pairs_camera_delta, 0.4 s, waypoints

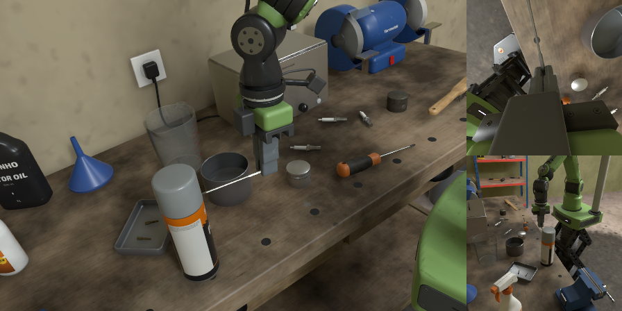R 56 16 654, 9 83 55, -45 -45 77, 6. Camera 551, -15 -81 -57

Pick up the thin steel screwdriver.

position x=-2 y=+20 z=+10 rotation rx=-4.4 ry=-4.4 rz=+7.5 grip=-1
